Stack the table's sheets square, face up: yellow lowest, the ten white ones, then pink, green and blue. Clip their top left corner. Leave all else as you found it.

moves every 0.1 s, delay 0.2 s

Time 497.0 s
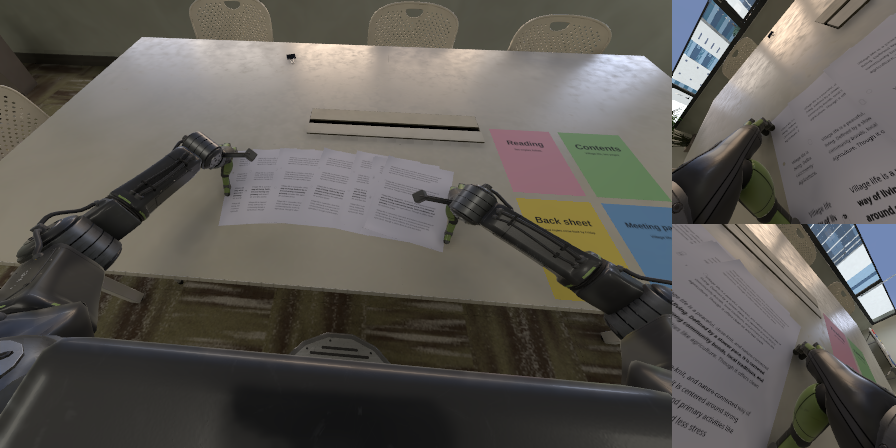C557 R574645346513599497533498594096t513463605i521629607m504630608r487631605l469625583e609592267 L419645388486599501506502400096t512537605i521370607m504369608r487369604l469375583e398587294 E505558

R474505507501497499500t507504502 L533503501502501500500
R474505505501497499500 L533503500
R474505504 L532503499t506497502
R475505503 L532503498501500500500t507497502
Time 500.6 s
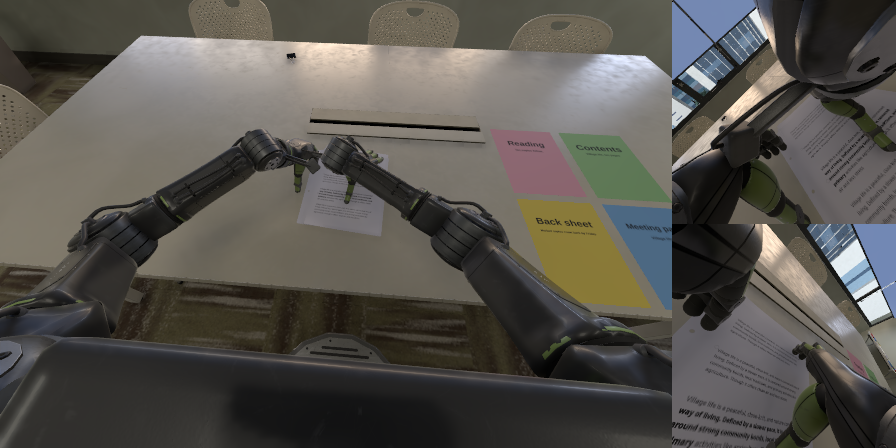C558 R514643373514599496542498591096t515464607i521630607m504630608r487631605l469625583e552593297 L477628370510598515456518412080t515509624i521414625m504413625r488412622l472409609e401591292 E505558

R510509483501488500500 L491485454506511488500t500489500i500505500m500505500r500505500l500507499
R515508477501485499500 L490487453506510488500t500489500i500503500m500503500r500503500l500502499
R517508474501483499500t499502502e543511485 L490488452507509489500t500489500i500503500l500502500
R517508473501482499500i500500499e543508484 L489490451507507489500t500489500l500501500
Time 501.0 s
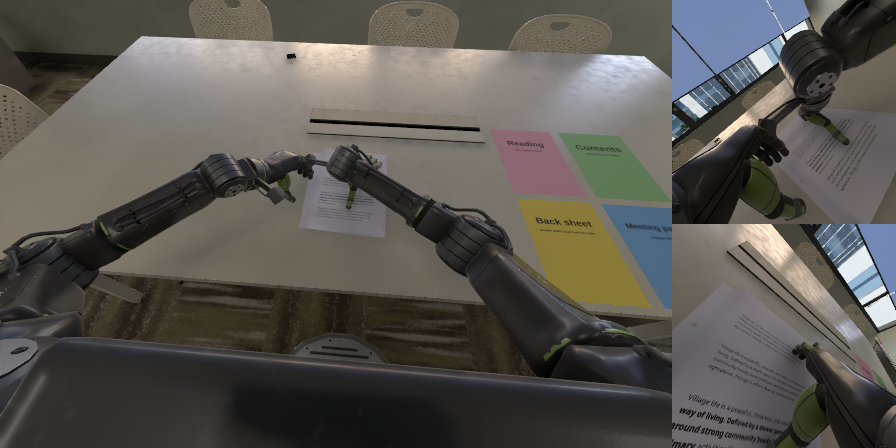C558 R516644370512599497531499595096t516463605i521630607m504630608r487631605l469625583e562596294 L475621351530593521447535423055t515494625i521423625m504424625r488423622l473422610e384586276 E505558

R516508473502482499500t498502502e540507482 L488491452507506488500t500491499i500506499m500503499
R513508477502485499500 L489494460506504490500t500498500i500501500m500501500
R511508482501488499500 L491497469505503493500t500493499i500503500m500502500
R510508485502490499500t499502503 L492499475504502494500t500499500i500497500m500499500
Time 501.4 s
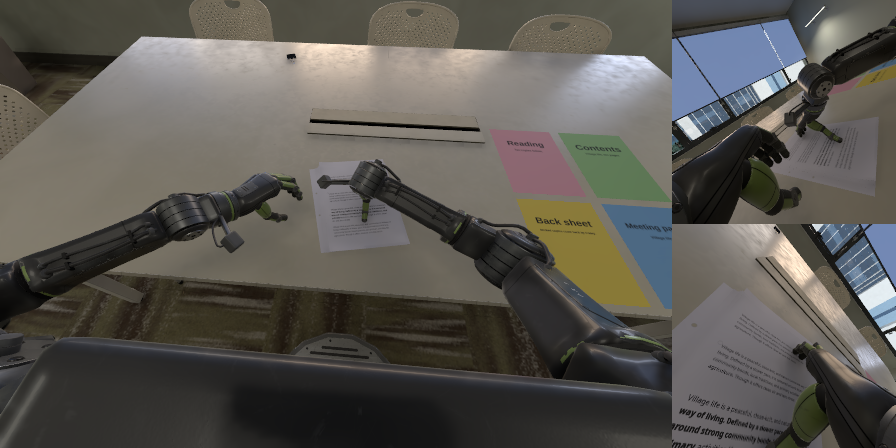C558 R521644360512599501507499600096t515463605i521630606m504630608r487631605l469625583e578598289 L470616331547584527446552433039t515482624i521428625m504427625r488425622l473423609e372579257 E505558

R510508485502490499500i500499501 L492499476504502494500i500498500
R510508485502490499500t499503503 L492500476503501495500
R510508485502491499500 L492500476503501495500
R509508485502491500500 L491501476504501494500e502502463
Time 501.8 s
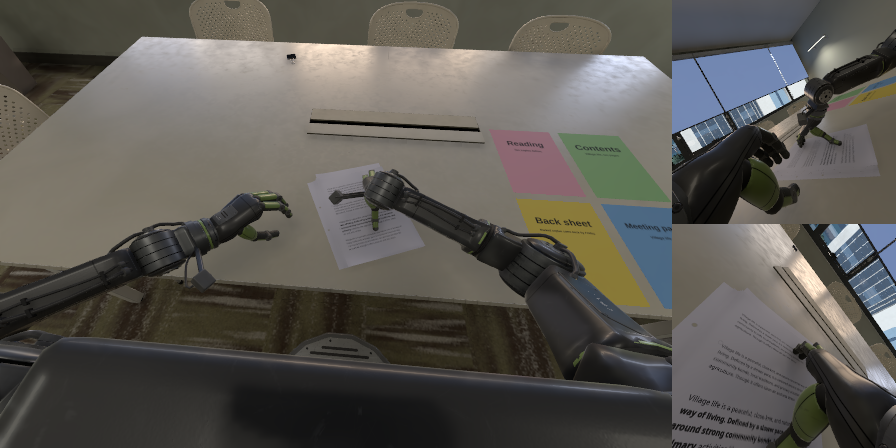C558 R524644355513599502492499600096t515463605i521630606m504631608r487631605l469625583e586597285 L466615320556577531450561439038t515480624i521426625m504426625r488425622l473423609e369577243 E505558

R509508485502490500500t500503503 L490502475504500494500e504502460
R511508482502488500500 L486503469505500493500e508500452
R513508478502485500500i500499502 L482504463507499491500e513497445
R514509475502483500500t501503504i500498502 L478508459507498490500e517495443
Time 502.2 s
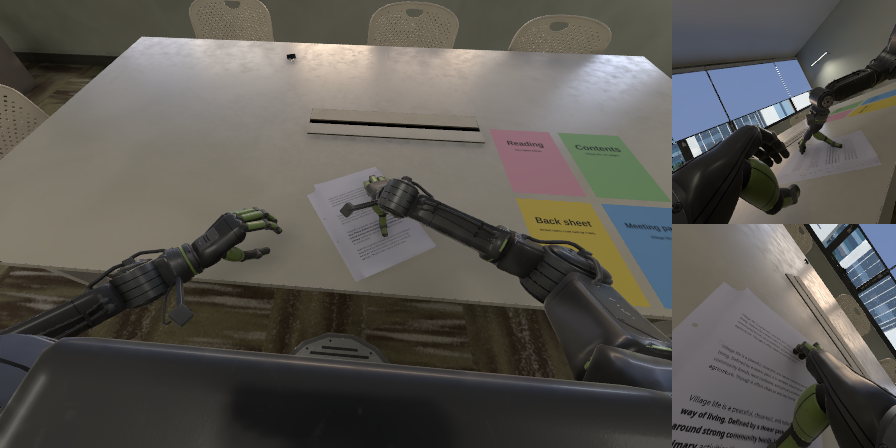C558 R527644349513599504478499598096t514463605i521630606m504631608r487631605l469625583e593596282 L462615309563569535456570444039t515480624i521426625m504426625r488425622l473423609e371577225 E505558

R515509473502483500500 L475510458508497490500
R514509472501482501500 L472512459509496490500e525497452
R514509473501482501500 L470514462508495489500e536508452
R514509474502482501500t502504503 L470516464508494489500e542515456
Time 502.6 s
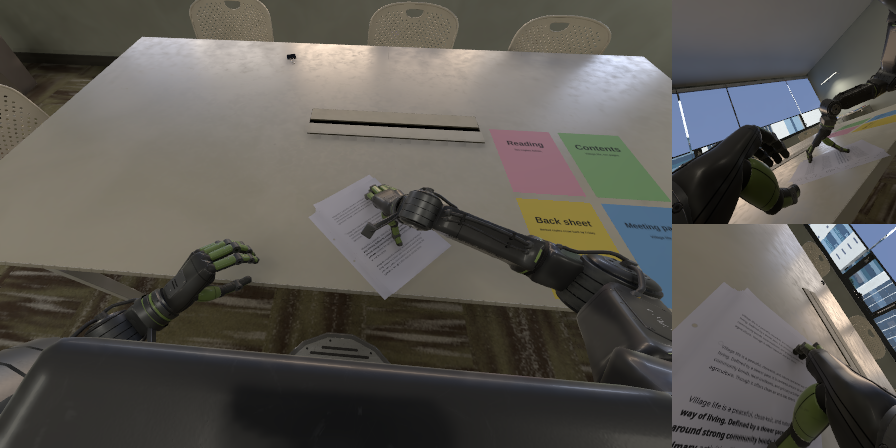C557 R531644340512599507455499589096t514463606i520630607m504631608r487631605l469625583e605591275 L451618291571554546469582452039t515480624i521426625m504426625r488425622l473423609e380575201 E505558

R514509473501482501500t503504503 L469518465508493490500e536514469
R514509473501483502500i501498502 L467519468508492490500
R514509474501483502500 L465518472507490490500
R514509473501482501500t503504504i502498502 L475513482505493493500
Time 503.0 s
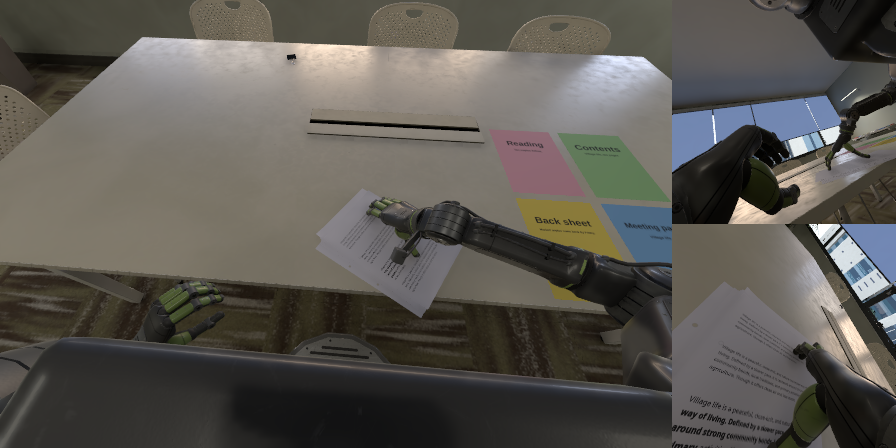C557 R536644330509599511433498574096t514463605i520630607m504631608r487631605l469625583e614585268 L436624275573535559487591461039t515480624i521426625m504426625r488425622l473423609e395581187 E505558

R514509473500482501500 L491506494
R514509473500482502500t504504504i503497501
R513509473500483502500
R513509473500484502500t505504504
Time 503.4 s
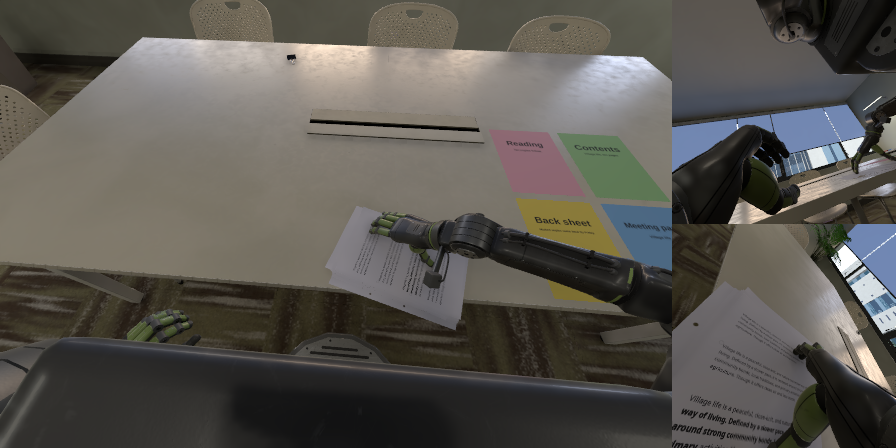C557 R540644319506599513416498554096t513463606i520630607m504631608r487631605l469625583e621577262 L427628269570526566497594467039t515480624i521426625m504426625r488425622l473423609e399583186 E505558

R512508475500485502500
R509508482500490502500t506504504i502497503
hold
Rt507504504i501497503
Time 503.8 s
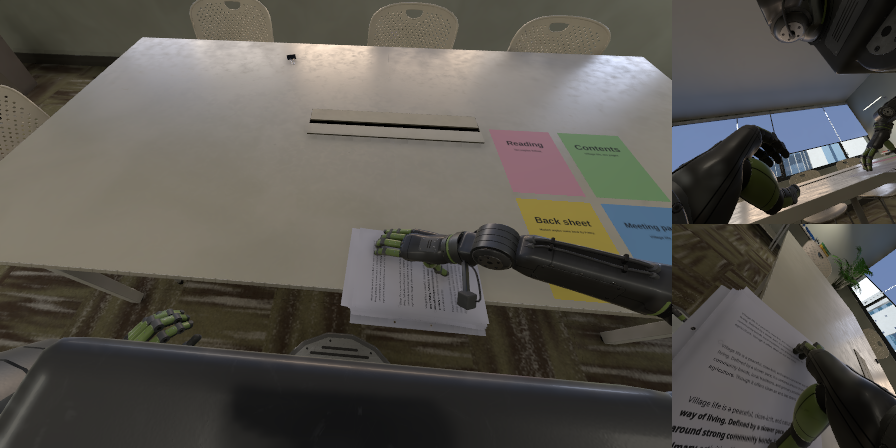C557 R544644309504599515406499533096t513463605i521630606m504631608r487631605l469625583e625571257 L427628269570526566497594466039t515480624i521426625m504426625r488425622l473423609e398583186 E505558

hold
hold
Rt507504504i501496503
hold
Rt508504503 L502500503
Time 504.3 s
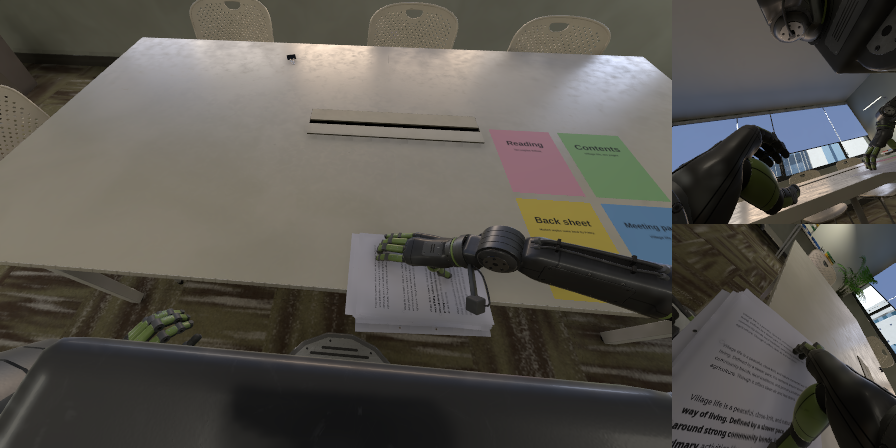C557 R544644309503599515405498531096t514463605i521630607m504631608r487631605l469625583e625571257 L427628269570526566497594466039t515480624i521426625m504426625r488425622l473423609e398583186 E505558

R502509497499500502500
hold
Rt508504504
hold
hold
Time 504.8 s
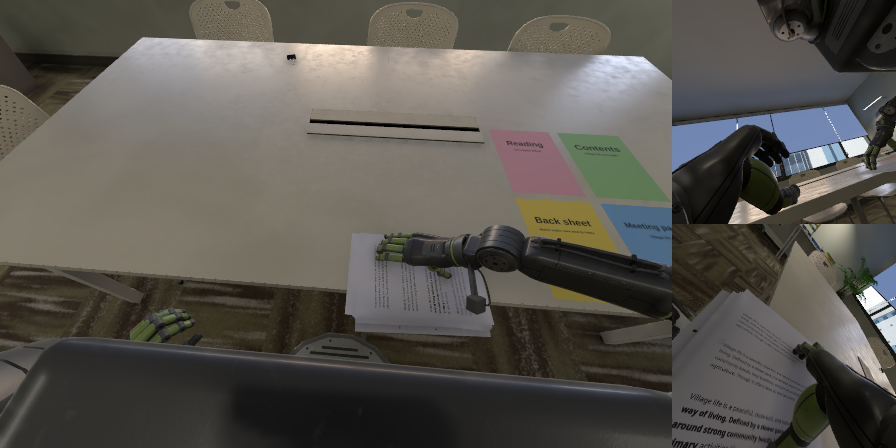C557 R544644309503599515405498531096t514463605i521630607m504631608r487631605l469625583e625571257 L428628269570526566497594466039t515480624i521426625m504426625r488425622l473423609e398584186 E505558

R503509500
R503509504499499502500i502496502
R503509506
R503506507500499501500e499498504
R503496505t501505504
R502486503501501502500t498505504i499497503
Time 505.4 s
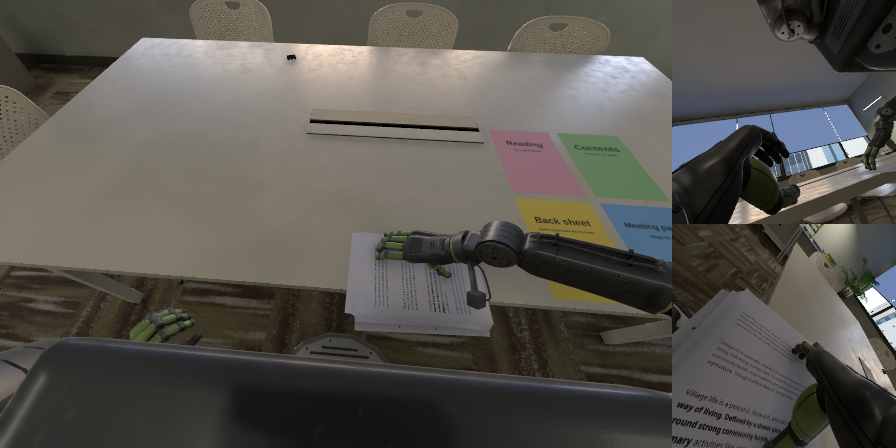C557 R544644311502599513405498530096t521462605i523629607m504631608r487631605l469625583e624570260 L428628270570526566497594466039t515480624i521426625m504426625r488425622l473423609e398584186 E505558

R501481501501505502500t497503502i498499501
R500483499500509501500t495499499i498502499
R499489500500513500500t495497498i499503498
R499494502500516500500
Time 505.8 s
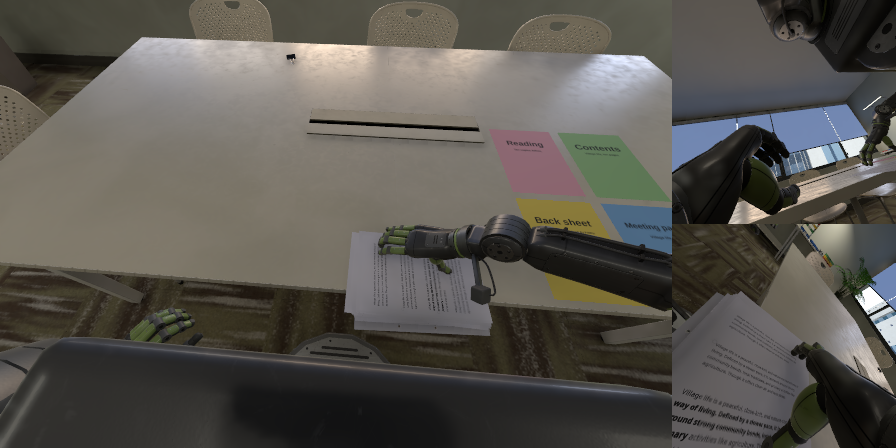C557 R544639311502599514406497534096t519467608i522627609m504631608r487631605l469625583e625568256 L428628269570526566497594466039t515480624i521426625m504426625r488425622l473423609e398584185 E505558

R500496503500518500500
R500496503500518500500
R500496504500517500500
R500497505500518500500
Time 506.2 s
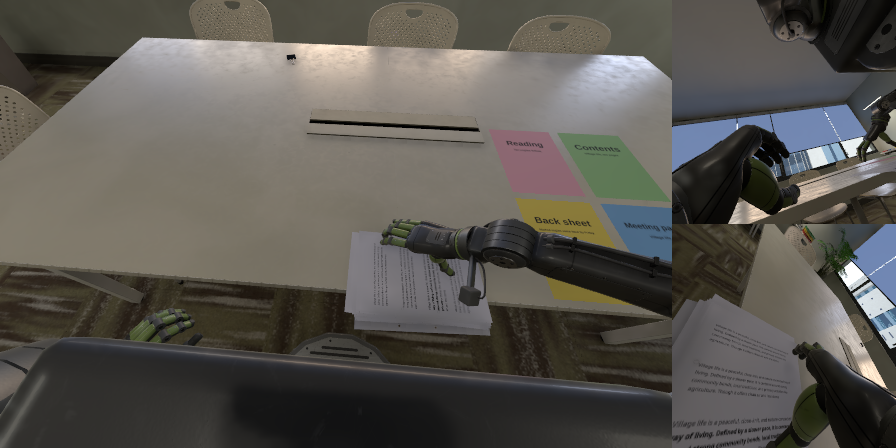C557 R545636311506599513417497556096t515464606i521629607m504631608r487631605l469625583e625570255 L428628269570526566497594466039t515480624i521426625m504426625r488425622l473423609e398584186 E505558

R500497505500518500500
R501497506500518500500
R501498507500518500500
R501498507500518500500
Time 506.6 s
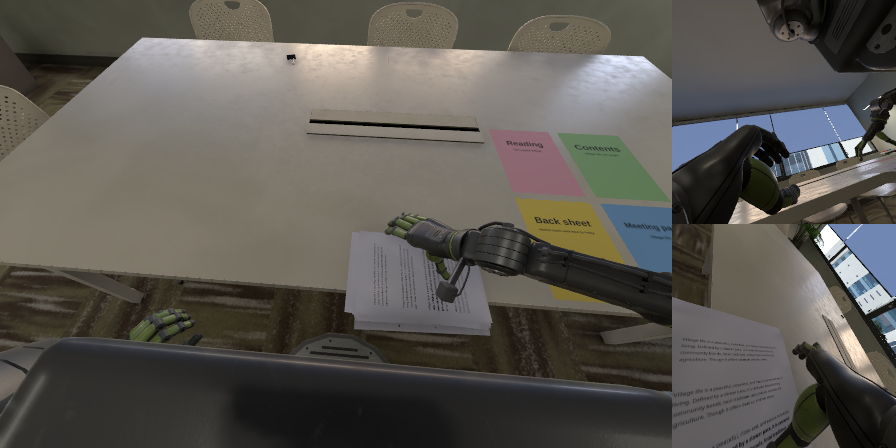C557 R545634313509599511436497576096t515464606i521629607m504631608r487631605l469625583e624575256 L428628269570526566497594466039t515480624i521426625m504426625r488425622l473423609e398584186 E505558

R501498508501517500500e493509510
R501498508500517500500
R501498508500518500500
R501499509500518500500
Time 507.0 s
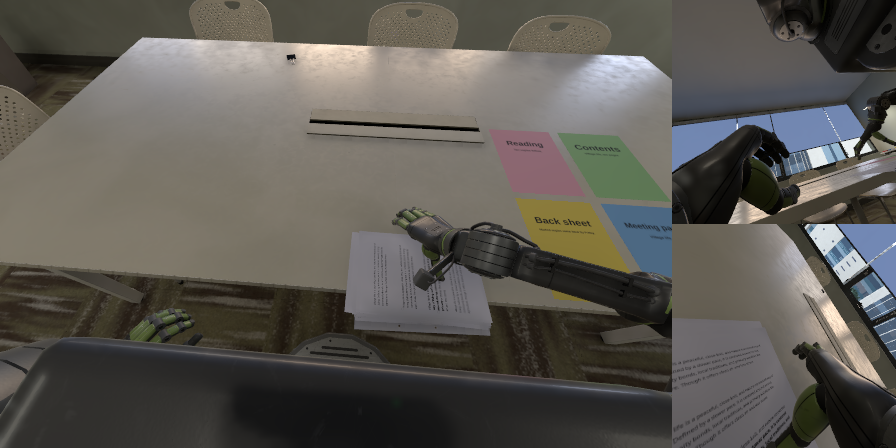C557 R546633316511599509459497591096t515464606i521629607m504631608r487631605l469625583e620579260 L428628269570526566497594466039t515480624i521426625m504426625r488425622l473423609e398584186 E505558

R501499510500517500500
R502499510500517499500
R502499511500518499500
R502499512500518500500
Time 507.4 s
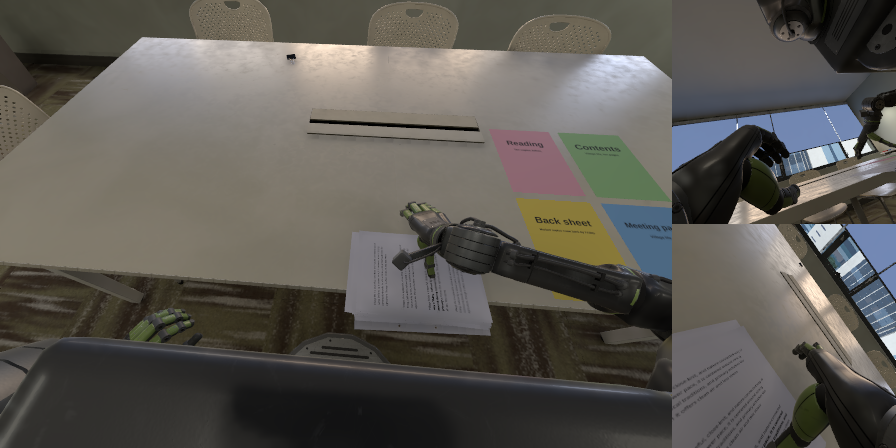C557 R546633320513599505485497599096t515464606i521629607m504631608r487631605l469625583e615585265 L428628269570526566497594466039t515480624i521426625m504426625r488425622l473423609e398584186 E505558

R502500512500518500500
R502500512500517500500e485507515
R502499512500517500500
R503499511500516500500
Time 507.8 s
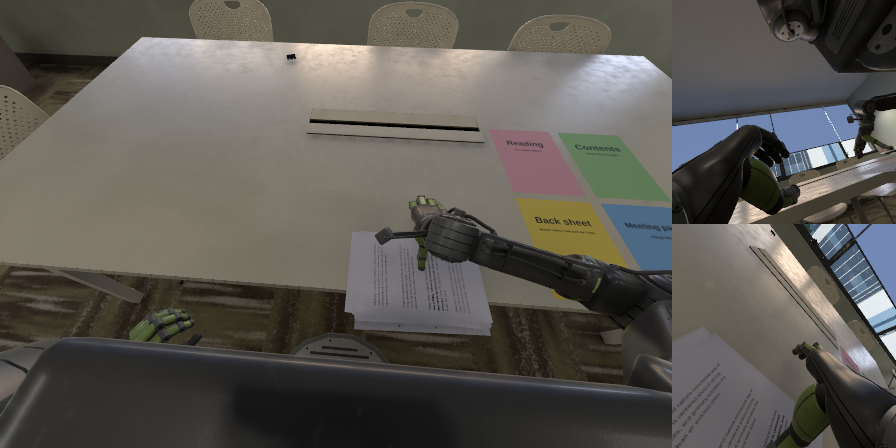C557 R547633324513599501513497599096t515464606i521629607m504631608r487631605l469625583e608589271 L428628269570526566497594466039t515480624i521426625m504426625r488425622l473423609e398584186 E505558

R502500507500509500500
hold
hold
hold
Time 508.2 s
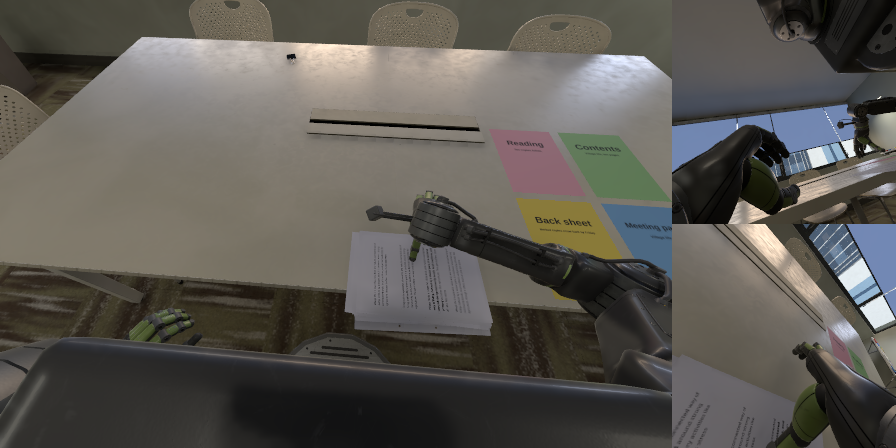C557 R548632328513599499531497595096t515464606i521629607m504631608r487631605l469625583e605591274 L428628269570526566497594466039t515480624i521426625m504426625r488425622l473423609e398584185 E505558

hold
hold
R501501503
hold
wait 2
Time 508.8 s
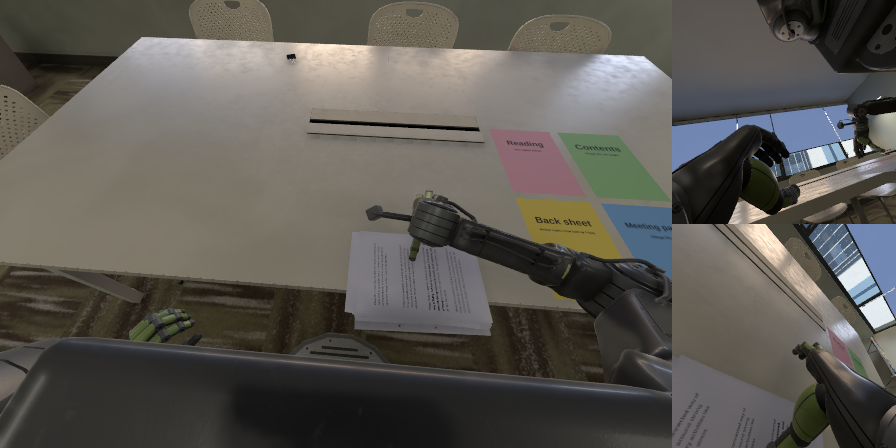C557 R548633328513599499531497595096t515464606i521629607m504631608r487631605l469625583e605591274 L428628269570526566497594466039t515480624i521426625m504426625r488425622l473423609e398584185 E505558

B500498500
B500492500
B501483500
B501474500
